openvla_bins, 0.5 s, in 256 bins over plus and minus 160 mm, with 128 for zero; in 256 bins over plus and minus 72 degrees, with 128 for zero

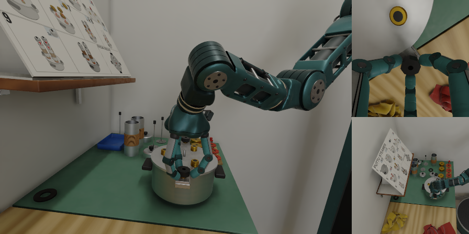R 17 124 419, -7 97 22, 34 23 -91, 31, tips 0 -24 151, 21 12 152, -20 12 151. Base. Camera 341, 7 -97 -22

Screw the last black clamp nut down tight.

128 128 128 136 27 105 55 128 129 129 126 127 129 130 127 129 128 128 128
